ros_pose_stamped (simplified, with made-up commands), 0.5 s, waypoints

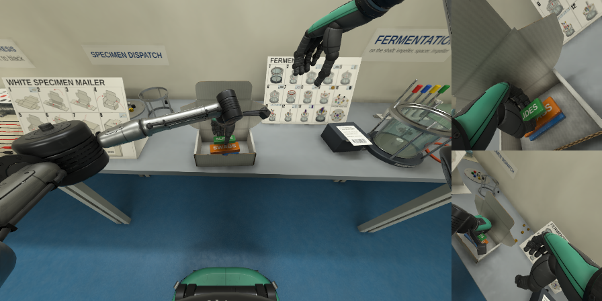R 523 -201 1154, -1 0 -100, 94 34 -1, 54, tips 15 12 124, 21 81 126, 4 81 125, -12 82 122, -28 84 109. L 569 0 904, -1 8 -100, -100 -8 0, 27, tips 15 -23 124, 21 -65 125, 4 -65 125, -12 -65 122, -28 -62 109. Base. Head 0 40. Camera 138 0 1296, 68 0 -73, 0 -100 0
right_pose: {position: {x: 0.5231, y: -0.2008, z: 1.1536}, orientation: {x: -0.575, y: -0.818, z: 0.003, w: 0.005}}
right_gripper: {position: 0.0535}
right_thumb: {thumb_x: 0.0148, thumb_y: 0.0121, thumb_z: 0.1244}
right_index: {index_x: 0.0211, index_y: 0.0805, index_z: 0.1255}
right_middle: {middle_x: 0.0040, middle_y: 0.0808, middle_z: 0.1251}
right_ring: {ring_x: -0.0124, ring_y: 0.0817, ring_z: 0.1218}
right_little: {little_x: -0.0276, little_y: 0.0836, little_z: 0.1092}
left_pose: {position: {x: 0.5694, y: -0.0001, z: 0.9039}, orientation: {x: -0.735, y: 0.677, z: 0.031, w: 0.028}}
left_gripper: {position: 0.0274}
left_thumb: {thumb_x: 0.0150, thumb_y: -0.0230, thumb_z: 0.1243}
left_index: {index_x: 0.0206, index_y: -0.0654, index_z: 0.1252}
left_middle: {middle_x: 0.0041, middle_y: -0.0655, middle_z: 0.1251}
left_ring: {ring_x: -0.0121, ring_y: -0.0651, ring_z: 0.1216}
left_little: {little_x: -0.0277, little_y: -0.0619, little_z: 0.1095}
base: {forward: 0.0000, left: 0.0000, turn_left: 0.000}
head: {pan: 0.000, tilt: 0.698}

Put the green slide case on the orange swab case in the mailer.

right_pose: {position: {x: 0.5231, y: -0.2007, z: 1.1536}, orientation: {x: -0.575, y: -0.818, z: 0.004, w: 0.005}}
right_gripper: {position: 0.0537}
right_thumb: {thumb_x: 0.0149, thumb_y: 0.0120, thumb_z: 0.1244}
right_index: {index_x: 0.0211, index_y: 0.0803, index_z: 0.1255}
right_middle: {middle_x: 0.0041, middle_y: 0.0803, middle_z: 0.1251}
right_ring: {ring_x: -0.0124, ring_y: 0.0819, ring_z: 0.1219}
right_little: {little_x: -0.0275, little_y: 0.0833, little_z: 0.1090}
left_pose: {position: {x: 0.5706, y: 0.0007, z: 0.8747}, orientation: {x: -0.735, y: 0.677, z: 0.029, w: 0.028}}
left_gripper: {position: 0.0125}
left_thumb: {thumb_x: 0.0153, thumb_y: -0.0371, thumb_z: 0.1213}
left_index: {index_x: 0.0210, index_y: -0.0581, index_z: 0.1233}
left_middle: {middle_x: 0.0046, middle_y: -0.0622, middle_z: 0.1240}
left_ring: {ring_x: -0.0124, ring_y: -0.0617, ring_z: 0.1221}
left_little: {little_x: -0.0276, little_y: -0.0619, little_z: 0.1095}
head: {pan: 0.002, tilt: 0.687}
